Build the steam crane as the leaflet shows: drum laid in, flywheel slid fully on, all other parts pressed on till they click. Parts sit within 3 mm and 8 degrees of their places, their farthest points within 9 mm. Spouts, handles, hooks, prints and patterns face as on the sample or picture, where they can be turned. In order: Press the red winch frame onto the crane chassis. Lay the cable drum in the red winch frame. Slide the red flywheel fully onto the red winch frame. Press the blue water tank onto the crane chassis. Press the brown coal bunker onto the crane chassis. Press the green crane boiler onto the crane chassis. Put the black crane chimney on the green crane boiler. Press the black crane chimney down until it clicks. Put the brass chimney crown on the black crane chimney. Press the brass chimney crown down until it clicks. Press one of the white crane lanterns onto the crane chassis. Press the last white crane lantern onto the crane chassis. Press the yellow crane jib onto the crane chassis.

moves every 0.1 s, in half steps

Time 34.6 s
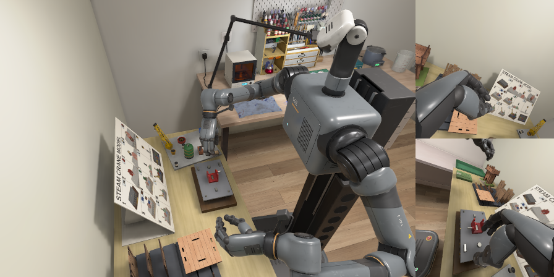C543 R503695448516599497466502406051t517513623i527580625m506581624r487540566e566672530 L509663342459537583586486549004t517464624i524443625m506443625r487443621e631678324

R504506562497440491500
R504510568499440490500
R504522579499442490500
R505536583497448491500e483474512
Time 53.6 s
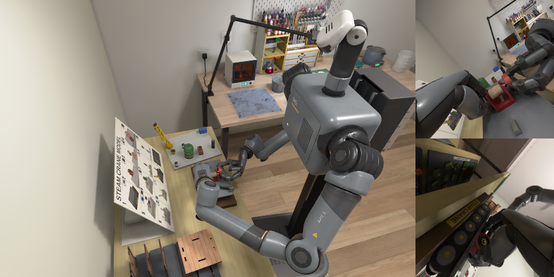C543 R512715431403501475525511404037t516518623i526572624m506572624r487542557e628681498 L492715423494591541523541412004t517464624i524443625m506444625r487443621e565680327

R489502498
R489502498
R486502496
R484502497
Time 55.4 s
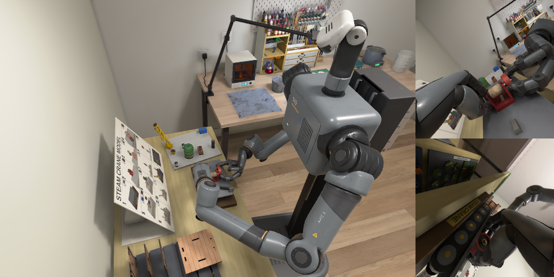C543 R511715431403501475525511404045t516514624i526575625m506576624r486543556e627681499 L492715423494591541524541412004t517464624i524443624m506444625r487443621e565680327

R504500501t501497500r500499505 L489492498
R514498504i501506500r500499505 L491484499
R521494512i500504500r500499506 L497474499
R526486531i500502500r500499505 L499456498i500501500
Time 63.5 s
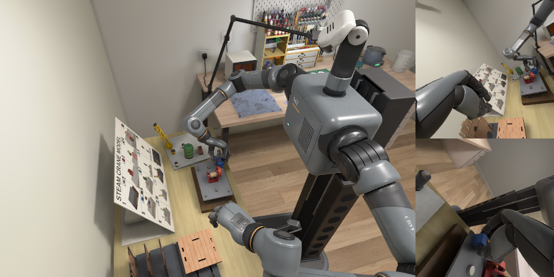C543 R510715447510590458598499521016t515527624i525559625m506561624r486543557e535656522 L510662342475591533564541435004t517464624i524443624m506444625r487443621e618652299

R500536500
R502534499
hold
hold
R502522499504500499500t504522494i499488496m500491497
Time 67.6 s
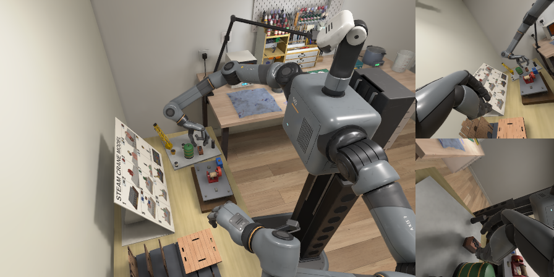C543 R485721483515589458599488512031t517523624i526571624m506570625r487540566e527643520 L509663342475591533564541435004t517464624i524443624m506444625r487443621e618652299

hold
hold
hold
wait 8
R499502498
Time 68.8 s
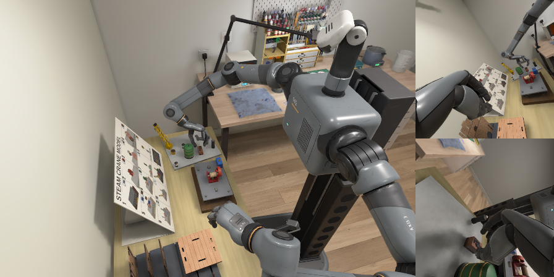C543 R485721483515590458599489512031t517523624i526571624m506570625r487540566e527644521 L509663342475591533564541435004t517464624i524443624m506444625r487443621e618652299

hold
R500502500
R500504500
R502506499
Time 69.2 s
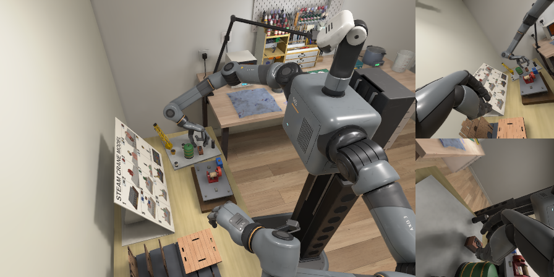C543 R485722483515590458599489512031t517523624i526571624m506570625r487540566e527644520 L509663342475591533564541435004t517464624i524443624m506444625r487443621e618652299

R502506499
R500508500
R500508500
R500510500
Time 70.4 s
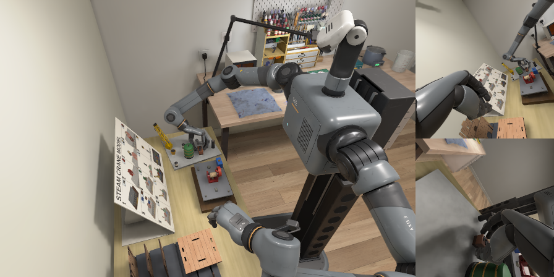C543 R485728483515590458599489512031t517523624i526571624m506570625r487540566e526647518 L509663342475591533564541435004t517464624i524443624m506444625r487443621e618652299

hold
hold
R502504499498500501500t500505500i500496500m500494500
R502506499498498501500
R500504500t500505500i500496500m500494499
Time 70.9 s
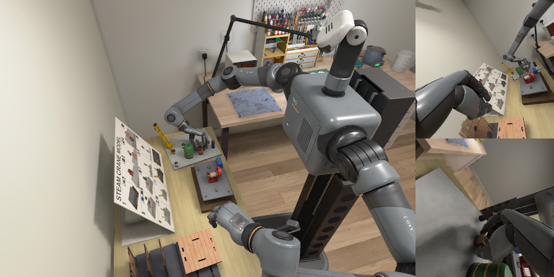C543 R486729483515589457599489513023t517527624i525567624m506566625r487540566e526648518 L509663342475591533564541435004t517464624i524443624m506444625r487443621e618652299

Rt500501500i500496500
Rt500499500i500496500m500499499
Ri500496500
Ri500496500
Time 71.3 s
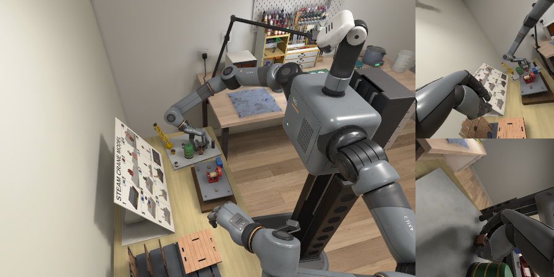C543 R486729483515589458599489513021t517526624i525563624m506565624r487540566e526648518 L510663342475591533564541435004t517464624i524443624m506444625r487443621e618652299

Ri500496500
R500490500t501505499i500499500m500499500
R502476499t502516496i500495498m500494498r500500498
R502454499t503526492i499490496m500489496r500500497
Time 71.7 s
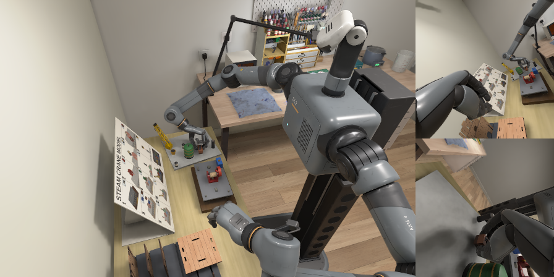C543 R486727483515589458599489513019t517528623i525562625m506564624r487540566e526646519 L509663342475591533564541435004t517464624i524443624m506444625r487443621e618652299

R504434499t502527491i499487495m500488495r500500497
R508414497i499486495m500487495r500500497
R511402494r500500497
R514396487500498500500i499486495r500500497
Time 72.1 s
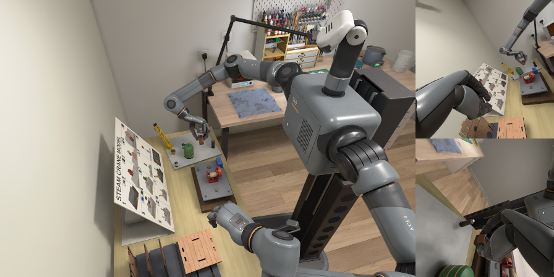C543 R488706482515589458599490513017t516529623i525562624m506563624r487540561e529638525 L509663342475591533564541435004t517464624i524443624m506444625r487443621e618652299

R518396479r500500497e517446524
R522400467498496501500
R522408454497494503500r500501498
R520420436498492505500
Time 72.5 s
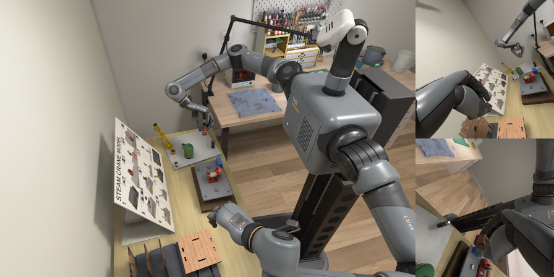C543 R492688475514589458598492516017t516529623i525562624m506563624r487540559e532627529 L510663342475591533564541435004t517464624i524443624m506444625r487443621e618652299

R515436421498490507500
R504464406498488507500r500501499
R491492400499490504500
R479528408499492504500
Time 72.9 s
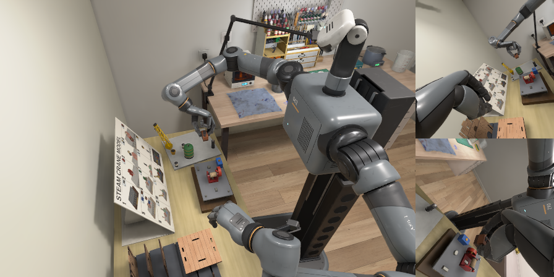C543 R492680454513590459597497524017t516529623i525562624m506563624r487542557e526627523 L510663342475591533564541435004t517464624i524443624m506444625r487443621e618652299

R473558422499494504500t503526490r500501499
R470580445
R471592465
R477594482
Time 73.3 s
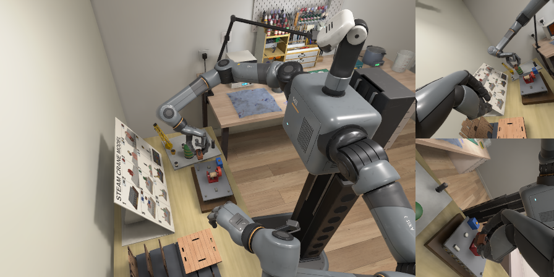C543 R487695443513590459597498526017t516529623i525562624m506563624r486543557e518636511 L509663341475591532564541435004t517464624i524443624m506444625r487443621e618652299

R485584493
R493566498
R496544501
R499526503
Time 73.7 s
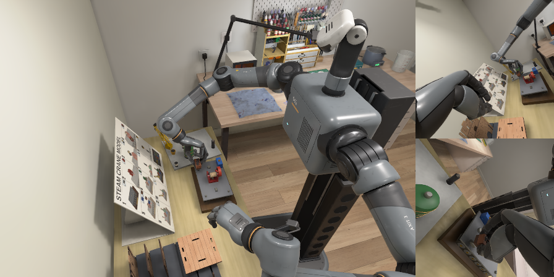C543 R484709442513590459597498526017t516529623i525562624m506563624r486543557e517642506 L509663342475591532564541435004t517464624i524443624m506444625r487443621e618652299

R501516502
hold
hold
R500500500
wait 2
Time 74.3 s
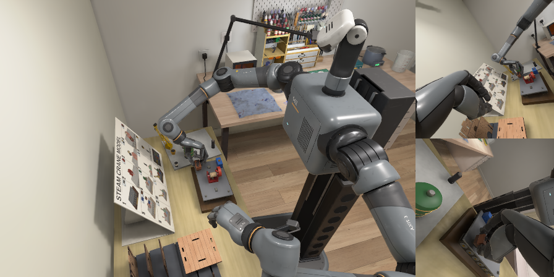C543 R484711442512590459597498526017t516529623i525562624m506563624r486543557e517643506 L509663342475591533564541435004t517464624i524443624m506444625r487443621e618652299

R501502502498506494500
R499504503497514491500
R499506503497512492500
R501508502499506496500
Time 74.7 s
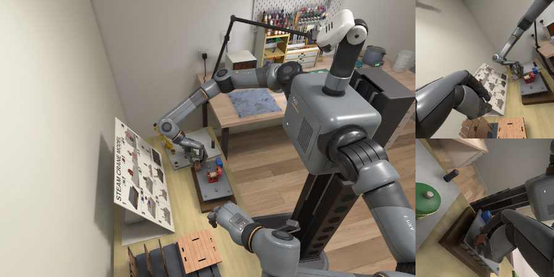C543 R484712442514589456598494519017t517529623i525562624m506563624r486543557e517645506 L509663342475591533564541435004t517464624i524443624m506444625r487443621e618652299

R503510501
R500512500
R500512500
R500514500
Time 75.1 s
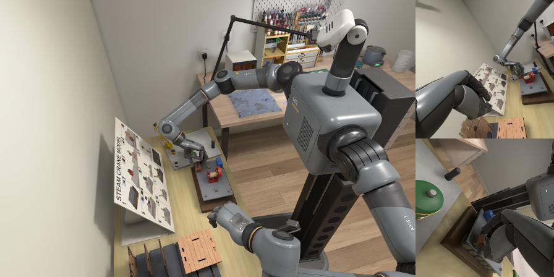C543 R484715443514589456598494518017t516529623i525562624m506563624r486543557e517646505 L510663342475591533564541435004t517464624i524443624m506444625r487443621e618652299

R500518500
R500522500
R500530500
R500534500
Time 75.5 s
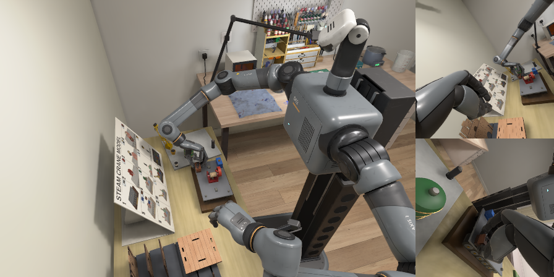C543 R484716443514588455598494518016t516529623i525562624m506563624r486543557e517647504 L510662342474591533564541435004t517464624i524443624m506444625r487443621e618652299

R500534500
hold
hold
R500522500t502513496i499493498m500494498
R500512500t500499500i500499500m500499500
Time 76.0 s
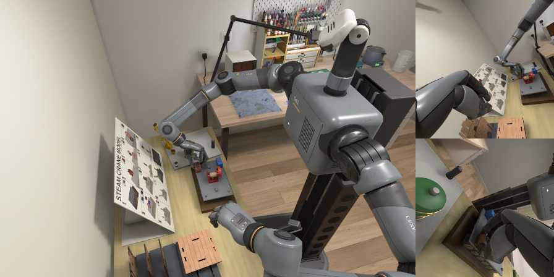C543 R485716443514588455598494518016t515529623i525561624m506563624r486543557e517647505 L510663342474591533564541435004t517464624i524443624m506444625r487443621e618652299

R499506498i500501500m500501500
R499500498t500499500i500502500m500501500
Rt500499500i500502500m500502500
R500498500t500498500i500503500m500502500
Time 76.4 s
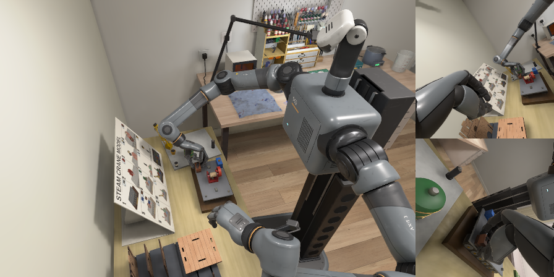C543 R484716442514589456598494518021t515527623i525564624m506565624r486543557e517647505 L509663342475591533564541435004t517464624i524443624m506444625r487443621e618652299

Rt501491500i501511500m500509500r500499504
R500494500t501487500i501516500m500514500r500499505
R499486503502502499500t501484501i502518501m500517501r500499505
R498478505502506499500t501483501i502517501m500518501r500499505
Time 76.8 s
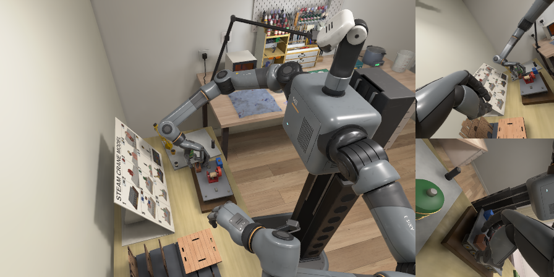C543 R484714443514589456598494518049t516514623i527580625m506579624r487542561e517646505 L509663342475591533564541435004t517464624i524443624m506444625r487443621e618652299

R497474510508518497500t501486500i501513500m500514500r500499505e502482518
R494474519513532495500e507482527
R490478531515544495500e518482540
R486484541517554494500t500499500
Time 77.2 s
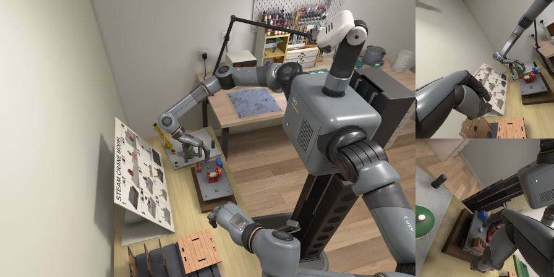C543 R483709447507592462599491496075t517501623i528593625m506593625r487541566e520642511 L509663341475591533564541435004t517464624i524443624m506444625r487443621e618652299

R487488547518560496500
R485490548514560497500
R483494550513562500500
R483496550511562501500
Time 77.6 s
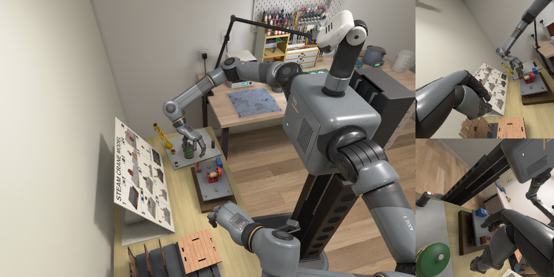C543 R479707457494596473587492451076t517500623i528593625m506593624r487541566e527639523 L509663342475591533564541435004t517464624i524443624m506444625r487443621e618652299

R483498548510562503500
R483500548508562506500
R486502545504562507500
R486504541503562509500
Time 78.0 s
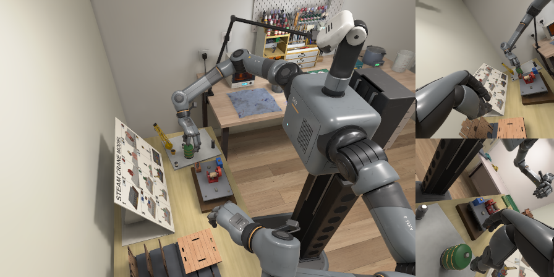C543 R475707468481597484556498417076t517500623i528593625m506593624r487541566e538633533 L509663342475591533564541435004t517464624i524443624m506444625r487443621e618652299

R488508534501556510500
R492508526499546511500
R495510516499534509500
R497510510499522504500
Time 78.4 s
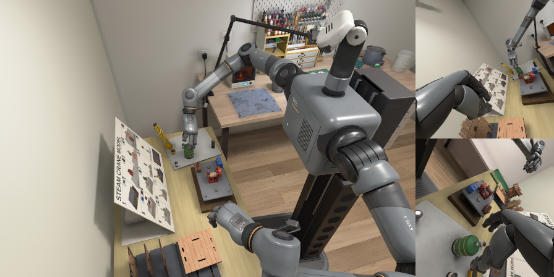C543 R473709474470595494523501403076t517500623i528593625m506593624r487541566e547629539 L510663342475591533564541435004t517464624i524443624m506444625r487443621e618652299

R498510505499512503500
R499510503501506502500
hold
hold
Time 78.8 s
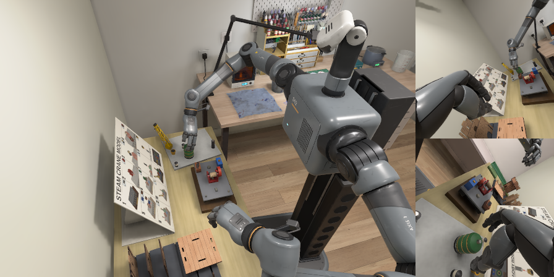C543 R472711475469595496517501401076t517500623i528593625m506593624r487541566e548629540 L509663342475591533564541435004t517464624i524443624m506444625r487443621e618652299

hold
R502506499t500506500i500495500m500495500
R502514499498500501500
R500524500t500506500i500495500m500495500
R500530500t500505500i500495500m500495500
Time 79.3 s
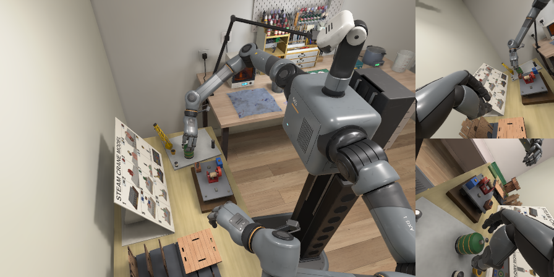C543 R472713475468595495517500401065t517506623i527588625m506589624r487541566e548631539 L510663342475591533564541435004t517464624i524443624m506444625r487443621e618652299

R500534500t500505500i500495500m500495500
R500534500t500505500i500495500m500495500
R500526500t500505500i500495500m500495500
R502518499t500504500i500495500m500495500
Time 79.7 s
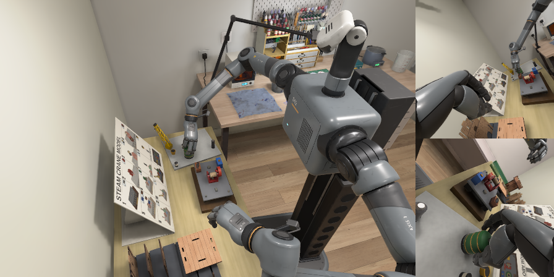C543 R472720474468595495517500401053t517512623i527582625m506582625r487541566e547635538 L509663342475591533564541435004t517464624i524443624m506444625r487443621e618652299

Rt500504500i500495500m500495500
Rt500504500i500495500m500495500
R500500500t500504500i500495500m500495500
Rt500499500i500501500m500495500
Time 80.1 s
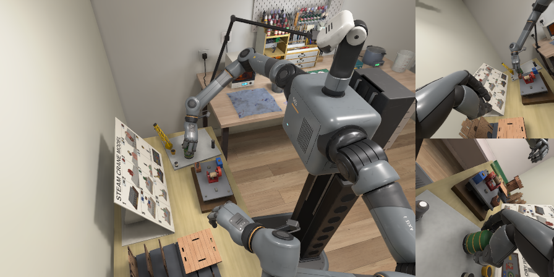C543 R472721475468595495517500401045t517515624i526577625m506577625r487541566e547636538 L509663342475591533564541435004t517464624i524443624m506444625r487443621e618652299

Rt500505500i500498500m500498500
Rt501517498i499493499m500494498r500500498
Rt502527495i499487498m500490497r500500497
Rt502528493i499487497m500488496
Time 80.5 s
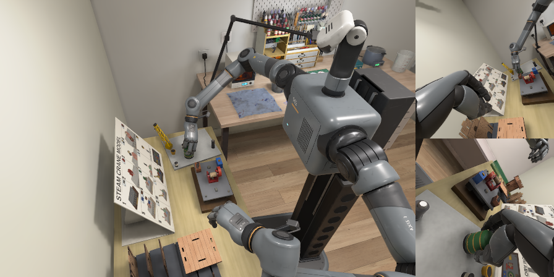C543 R472721475468595495517500401042t517517624i526576625m506576625r487541564e547636538 L509663342475591533564541435004t517464624i524443624m506444625r487443621e618652299

R500490500t502528493i499485497m500485496r500500497
R502478499t503528493i499485497r500500497
R501458497
R503442497r500500497
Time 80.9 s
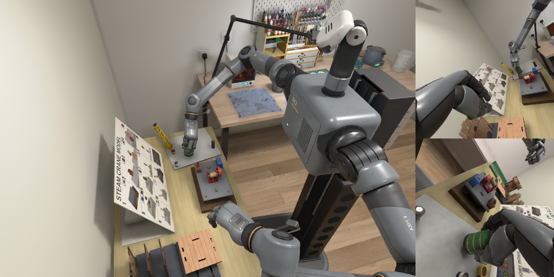C543 R472715474468595495517500401041t516517624i526576625m506576625r487541561e548633539 L509663342475591533564541435004t517464624i524443624m506444625r487443621e618652299

R510426486499504498500
R520420472499506498500
R535426454499510498500r500501498
R547440439499512498500
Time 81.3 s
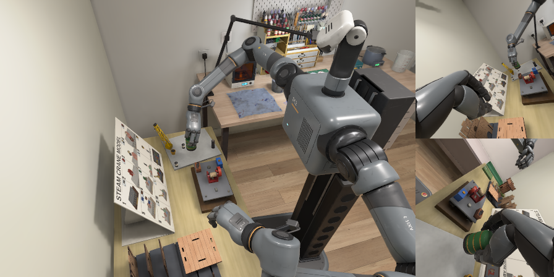C543 R478700467469595497511500401041t516517624i526575625m506576625r487541558e551623541 L509663342475591533564541435004t517464624i524443624m506444625r487443621e618652299

R556458428499512498500
R558474423499514498500r500501499
R560490422499512496500
R561502424501510496500
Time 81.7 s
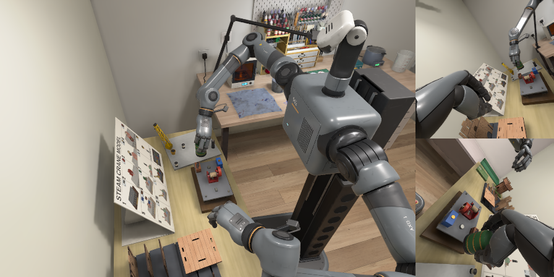C543 R491695451470596500502500400041t516517624i526575625m506576625r486542557e551618541 L510663342475591533564541435004t517464624i524443624m506444625r487443621e618652299

R551518434499508498500
R537528449e470512487
R524532471e478512491
R511530488499500498500e485512494
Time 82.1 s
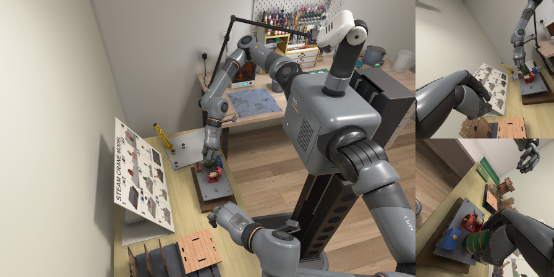C543 R498700442470596500499500400041t516517624i526575625m506576625r486542557e545620538 L509663342475591533564541435004t517464624i524443624m506444625r487443621e618652299

R504522499
R503512501
R501506502
hold
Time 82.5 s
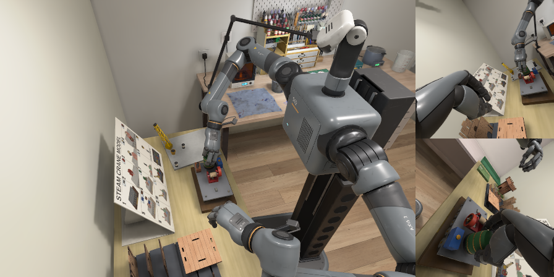C543 R498704442471596500499500400041t516517624i526575625m506576625r486542557e544622538 L509663342475591533564541435004t517464624i524443624m506444625r487443621e618652299

hold
hold
R500504500501500504500
R500508500502500506500
R502510499
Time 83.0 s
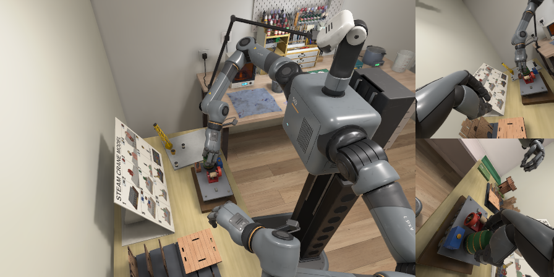C543 R498705442470595501499501400041t516517624i526575625m506576625r486542557e544622537 L509663342475591533564541435004t517464624i524443624m506444625r487443621e618652299

R503512501501500502500
R501514502
R500516500t504528493
R500518500
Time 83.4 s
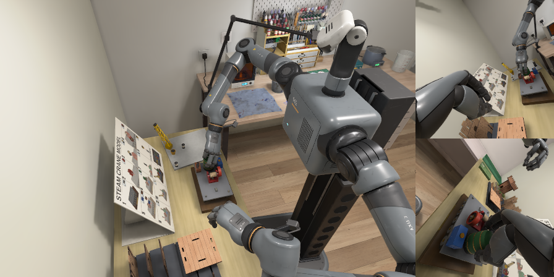C543 R498708442468595501499501400041t517517624i526575625m506575625r486542557e543624537 L509663342475591533564541435004t517464624i524443624m506444625r487443621e618652299

R500520500
R501528502
R501534502t503529493
R499532503
